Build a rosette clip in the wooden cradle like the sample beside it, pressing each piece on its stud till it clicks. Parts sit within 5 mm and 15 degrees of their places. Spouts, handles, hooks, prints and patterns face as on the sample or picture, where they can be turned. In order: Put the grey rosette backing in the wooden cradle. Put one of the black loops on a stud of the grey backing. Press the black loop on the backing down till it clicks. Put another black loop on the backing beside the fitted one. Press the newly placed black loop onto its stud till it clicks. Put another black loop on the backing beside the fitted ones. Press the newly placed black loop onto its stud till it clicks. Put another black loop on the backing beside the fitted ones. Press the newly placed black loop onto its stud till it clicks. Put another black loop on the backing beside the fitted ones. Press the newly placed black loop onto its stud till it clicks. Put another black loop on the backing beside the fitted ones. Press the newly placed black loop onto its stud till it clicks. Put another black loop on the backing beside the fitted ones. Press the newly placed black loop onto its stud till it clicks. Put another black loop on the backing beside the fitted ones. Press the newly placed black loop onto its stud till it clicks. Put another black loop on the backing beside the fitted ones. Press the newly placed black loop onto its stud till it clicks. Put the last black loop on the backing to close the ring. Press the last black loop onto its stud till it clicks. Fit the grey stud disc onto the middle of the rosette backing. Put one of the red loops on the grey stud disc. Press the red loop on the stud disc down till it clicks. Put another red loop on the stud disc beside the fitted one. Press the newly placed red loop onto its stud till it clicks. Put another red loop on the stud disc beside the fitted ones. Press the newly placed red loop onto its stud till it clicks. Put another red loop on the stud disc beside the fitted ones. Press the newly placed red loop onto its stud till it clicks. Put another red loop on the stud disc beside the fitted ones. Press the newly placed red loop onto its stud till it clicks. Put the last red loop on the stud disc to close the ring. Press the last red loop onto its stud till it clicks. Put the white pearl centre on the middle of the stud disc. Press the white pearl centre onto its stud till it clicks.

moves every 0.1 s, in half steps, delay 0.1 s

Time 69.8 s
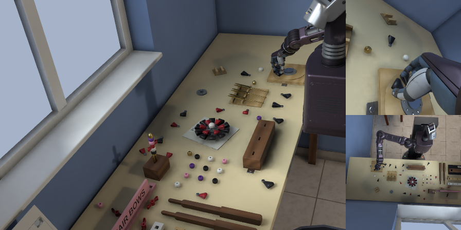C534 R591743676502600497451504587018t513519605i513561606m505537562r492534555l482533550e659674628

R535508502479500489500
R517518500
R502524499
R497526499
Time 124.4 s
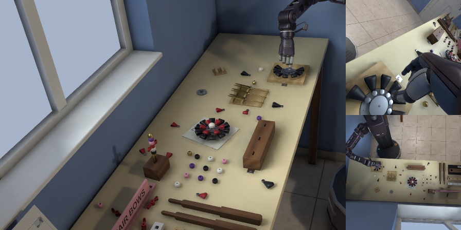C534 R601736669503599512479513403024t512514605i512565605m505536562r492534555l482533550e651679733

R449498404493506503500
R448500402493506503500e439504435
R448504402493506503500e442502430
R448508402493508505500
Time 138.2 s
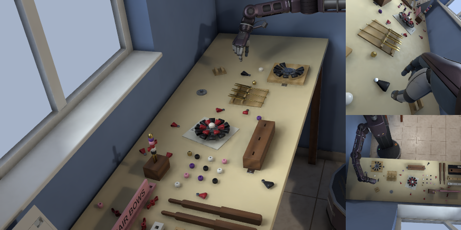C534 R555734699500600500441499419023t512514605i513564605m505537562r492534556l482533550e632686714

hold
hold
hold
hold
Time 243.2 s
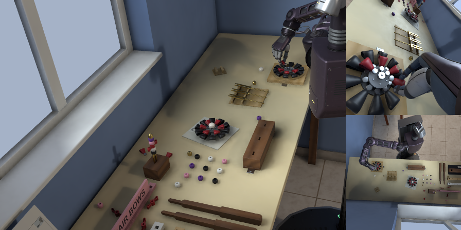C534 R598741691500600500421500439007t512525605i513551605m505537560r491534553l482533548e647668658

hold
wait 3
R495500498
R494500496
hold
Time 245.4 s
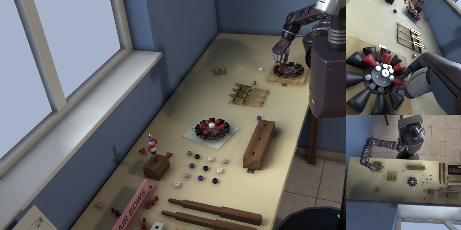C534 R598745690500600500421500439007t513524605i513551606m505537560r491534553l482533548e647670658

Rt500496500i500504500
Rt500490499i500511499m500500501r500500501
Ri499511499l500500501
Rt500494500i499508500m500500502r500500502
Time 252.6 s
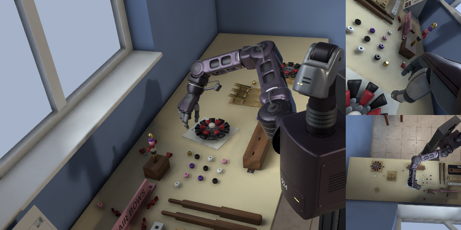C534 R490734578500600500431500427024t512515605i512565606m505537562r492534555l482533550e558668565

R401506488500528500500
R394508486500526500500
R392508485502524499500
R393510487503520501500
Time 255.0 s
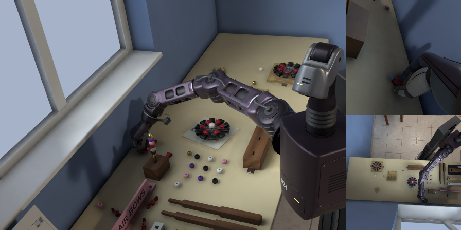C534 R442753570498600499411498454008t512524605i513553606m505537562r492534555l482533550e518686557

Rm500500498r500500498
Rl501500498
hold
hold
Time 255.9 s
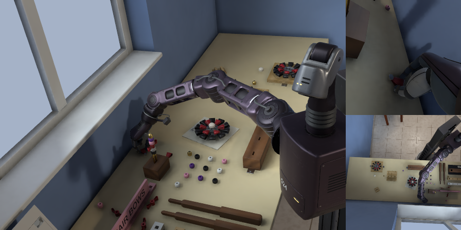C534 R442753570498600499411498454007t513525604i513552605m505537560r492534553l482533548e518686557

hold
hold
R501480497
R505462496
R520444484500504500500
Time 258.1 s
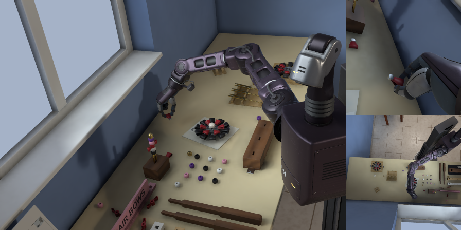C534 R472735603500600500403500474007t513525604i513552605m505537560r492534553l482533548e550675581

B468451423
B467450420
B466448418
B467449420
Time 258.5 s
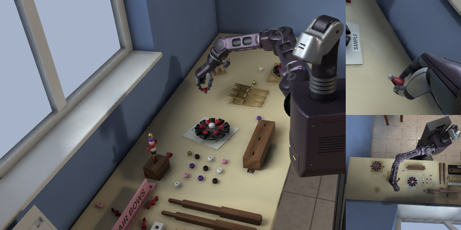C534 R513735645500600500400500495007t513525604i513552605m505537560r492534553l482533548e586675607

B469451423
B471455428
B474459435
B477464444
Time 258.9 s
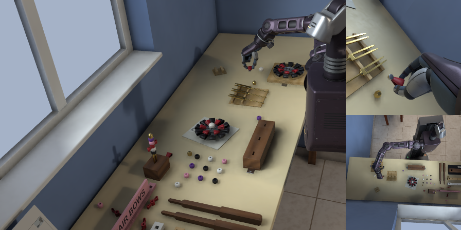C534 R565735678500600500402500518007t513525604i513552605m505537560r492534553l482533548e627674625

B482470454
B487478467
B492487479
hold
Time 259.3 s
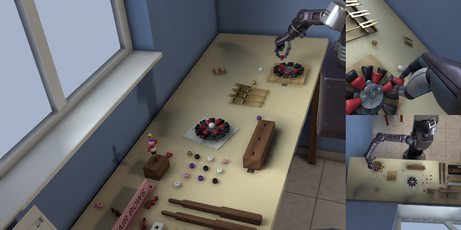C534 R600735693499600500405500531007t513525604i513552605m505537560r492534553l482533548e654674631

hold
hold
hold
hold
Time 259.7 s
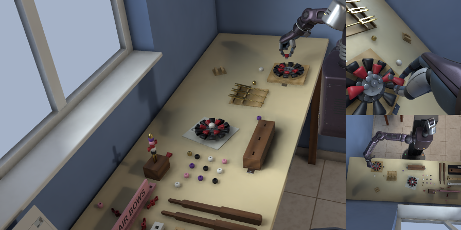C534 R603734693500600500405500532007t513525604i513552605m505537560r492534553l482533548e657674631

hold
hold
R499500496
R509512495500504500500
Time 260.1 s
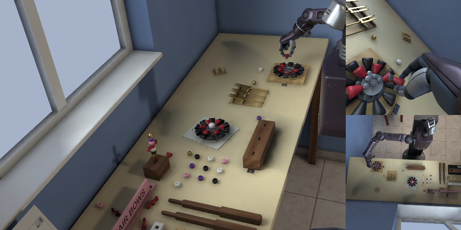C534 R603735693500600500405500532007t513525604i513552605m505537560r492534553l482533548e656675632

R516528492500506500500
R518536491502508499500
R512536491502508499500
R506524493
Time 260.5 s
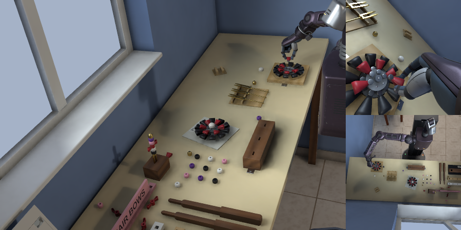C534 R605738693500600500406500535007t513525604i513552605m505537560r492534553l482533548e658674631

hold
hold
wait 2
R497498499
R498502501
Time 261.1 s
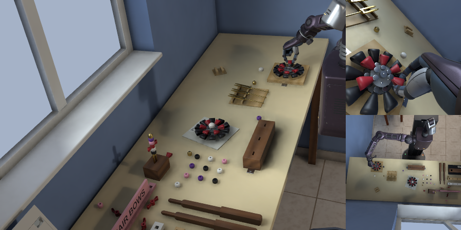C534 R607742692500600500407500537007t513525604i513552605m505537560r492534553l482533548e658674631

R498508501
R498512501
R498512501
R499508498
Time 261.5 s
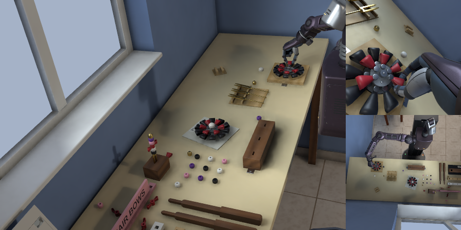C534 R607744692500600500407500537007t513525604i513552605m505537560r492534553l482533548e657675631

R499506498
hold
hold
hold
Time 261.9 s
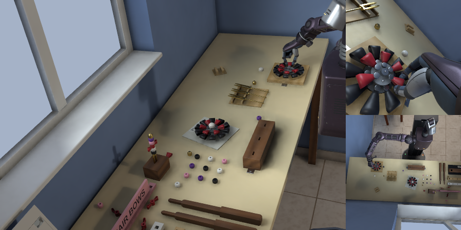C534 R607745693500600500407500537007t513525604i513552605m505537560r492534553l482533548e657675631

Rt501503500i500497500m500500499r500500499
Rt500501500i500499500
Rt500499500i500501500m500500501r500500501
Rt500497500i500503500m500500501r500500501
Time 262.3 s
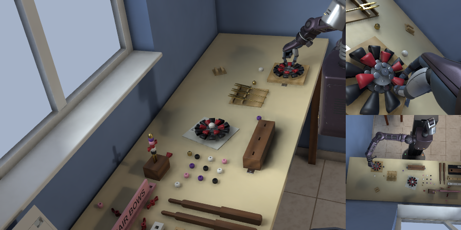C534 R607745693500600500407500537008t513525605i513553606m505537559r492534553l482533548e657675631

Rt500495500i500505500
Rt500491500i500510500m500500501r500500501l500500501
Rt500493500i500508500
Rm500500501r500500501l500500501
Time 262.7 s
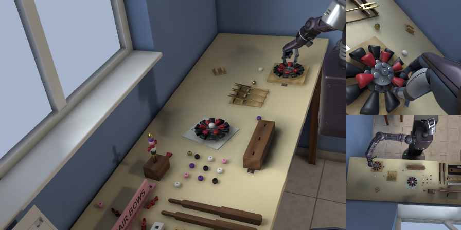C534 R607745693500600500407500537015t513520605i513558606m505537561r492534554l482533548e657675631

Rm500500501r500500501l500500501
Ri499500500
R499496498r500500501l500500501
R499486498
R500474494499500498500
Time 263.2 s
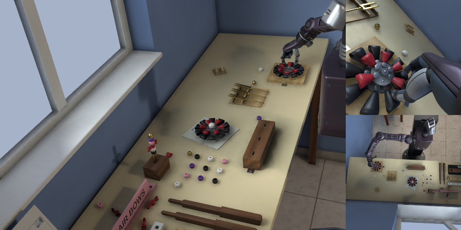C534 R607745693500600500407500537022t513515605i513563606m505537562r492534555l482533549e657675631

R505468479495500491500
R511472466491500482500
R514486465490500474500
R510500470490500474500
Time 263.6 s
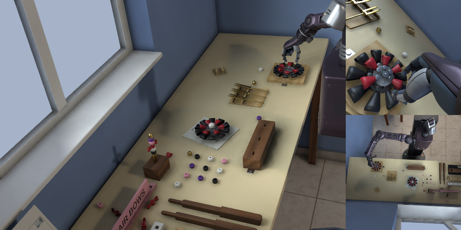C534 R608740690505600498407506537022t513515605i512563606m505537562r492534555l482533550e659673630

R506514481494500483500
R501522491
R499526496
R497526499
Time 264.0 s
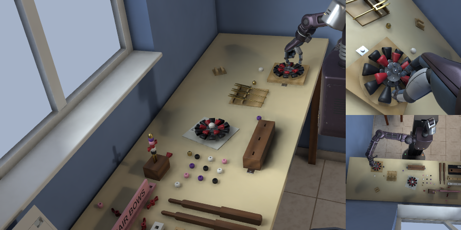C534 R610742686517598493409518537022t513515605i512563606m505537562r492534555l482533550e659672630

R497526497
R497530499i500502500
R499530498
Ri501506501
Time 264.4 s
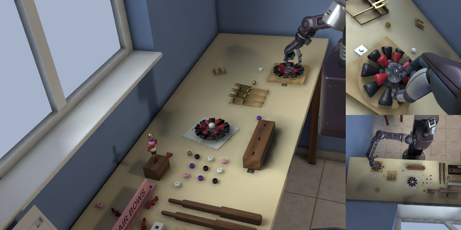C534 R609743686515599494409516538020t513515605i512560604m505537562r492534555l482533550e658672631

hold
Ri501509503
Ri500509503
R504510494t500499500i500512503
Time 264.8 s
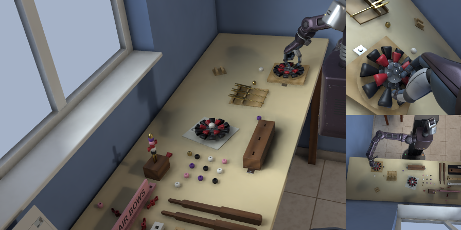C534 R609744686515599495409516538020t513515605i513558603m505537562r492534555l482533550e658673631

R504484494i500513503
R489466483i501513502
R461456464i500509501
R436462439500500500500i500497499
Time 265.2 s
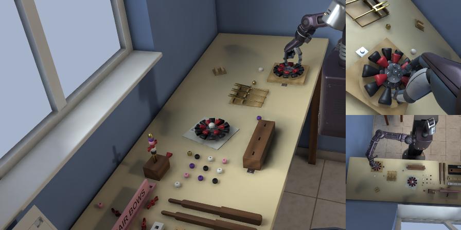C534 R609740685517598493409518537027t513515605i513571606m505537562r492534555l482533550e659671630

R419476426501502502500i499493499
R410488421501502504500
R408494419501502504500i500496500
R407494417i500498500
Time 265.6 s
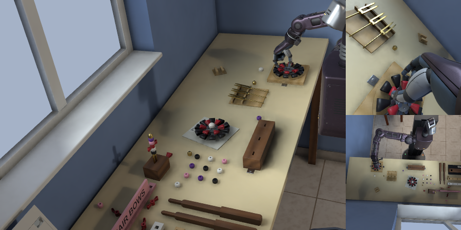C534 R593736671515599494409516538024t513514605i513566606m505537562r492534555l482533550e660669629

R409496417500502504500
R407496417
R407498417501504504500
R408498419
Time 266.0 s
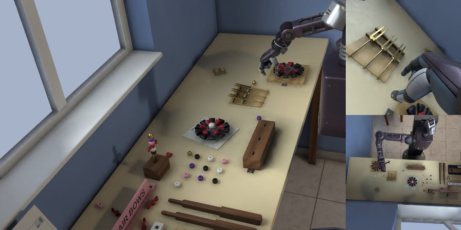C534 R578735657514599495409515539024t513514605i513564606m505537562r492534555l482533550e655672632

R410500419501502504500
R407498417501502504500
R410498419501502504500
R409500417501502504500e409554513
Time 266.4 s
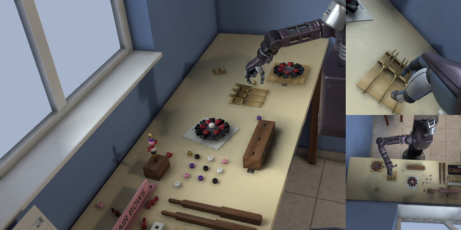C534 R558735640511599496409512541024t513514605i513564606m505537562r492534555l482533550e643681637

R410500419501502504500e405546508
R409500417501502504500e398542502
R409500417501502504500e392530496
R409502417501502504500e388510491
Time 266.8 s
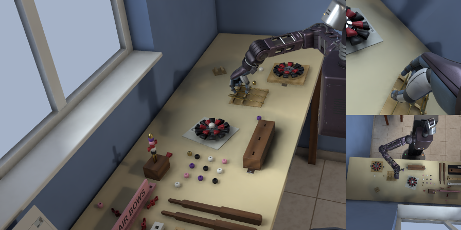C534 R542735626509599496410510542024t513514605i513564606m505537562r492534555l482533550e624691638

R409500417501502504500e386494485
R410500419e385480479
R410500419501502504500e387470472
R410502419e388464463
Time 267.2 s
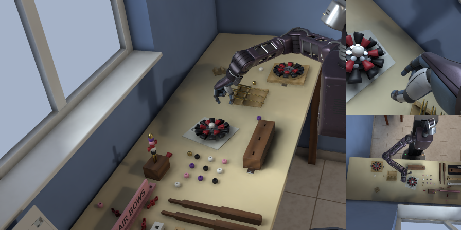C534 R523735609507600497410508543024t513514605i513564606m505537562r492534555l482533550e602692636

R409502417501502504500e388460452
R411502416501502504500e393456444
R411502418502502506500e401462437
R412504420e406482426
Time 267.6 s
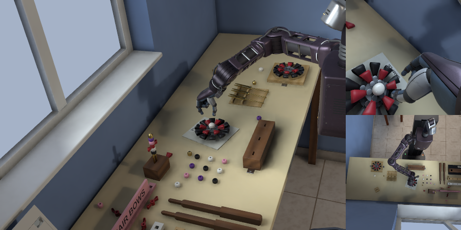C534 R507736595506600498411506544024t513514605i513564606m505537562r492534555l482533550e580684627

R411506418501502504500e411498418
R411508418501502504500
R411508418502502506500
R411514418
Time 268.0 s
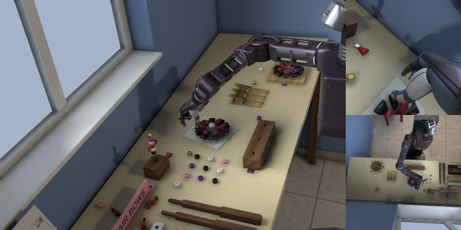C534 R487737578503600499411504546024t513514605i513564606m505537562r492534555l482533550e562682611

R413520417501502504500
R426532429501502504500
R446542448
R470540471501500504500
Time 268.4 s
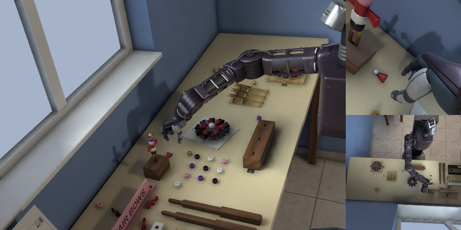C534 R471742563502600500412502547024t513514605i513564606m505537562r492534555l482533550e550686590

R489524489
R499508498
hold
hold
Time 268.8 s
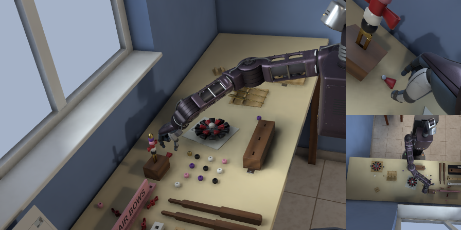C534 R468746561500600500412500547024t513514605i513564606m505537562r492534555l482533550e548690582

hold
hold
R502500499
hold
R502500499
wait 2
R493512494501500504500t500505500i500494500
R486524490
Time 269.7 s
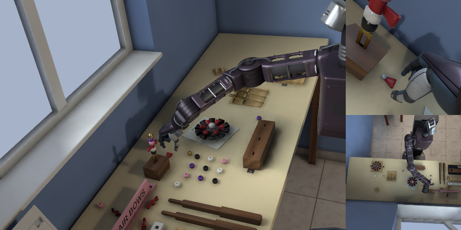C534 R469747561500600500412500547024t513514605i513564606m505537562r492534555l482533550e549690583

R488530490503500503500t500505500i500494500e500530470
R496526495t500505500i500494500e501530480
R501520497t500505500i500494500
R502512499t500505500i500494500
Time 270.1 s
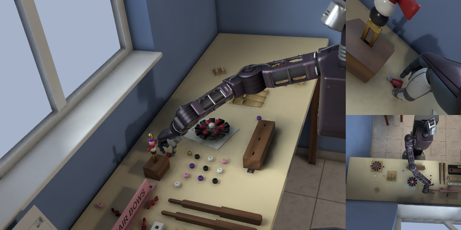C534 R466751560499600501412498547015t513519605i513558606m505537562r492534555l482533550e548695578

Rt500505500i501493500
Rt500505500i501493500
Ri500496500
Rt500504498i500496498r500500499
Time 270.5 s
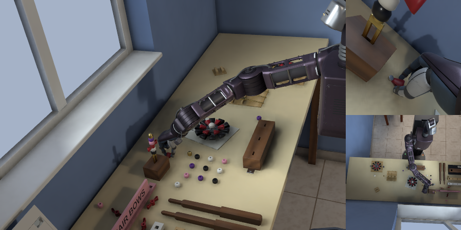C534 R467753560498600502412498547007t513524605i513551606m505537562r492534555l482533550e549696578

Rt500504498m500500499r500500498l500500499
Rm500500498l500500498
Rr500500498
R502490499
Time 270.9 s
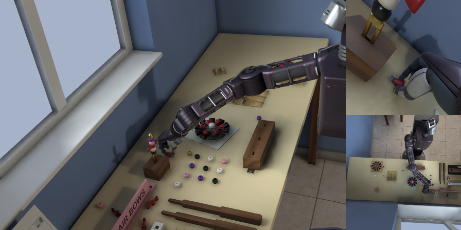C534 R466753560498600502412498547007t513524604i513551605m505537561r492534554l482533549e549696578

R502472499
R504452511500504500500
R510438533500508500500
R524440559500512500500
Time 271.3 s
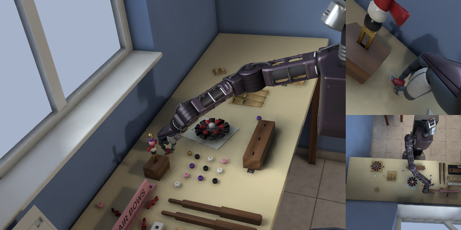C534 R467747561498600502412498548007t513524604i513551605m505537560r492534553l482533548e549694580

R540452583500514500500
R554468597498516501500e539468603
R563476600500516500500e544452601
R569484598499516498500e545438590
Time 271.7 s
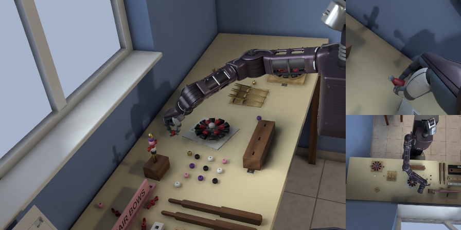C534 R473739575498600501417497555007t513524604i513551605m505537560r492534553l482533548e553689595

R574488594499516498500e553442585
R576492593499516498500
R579492592499516498500
R581494589499516498500
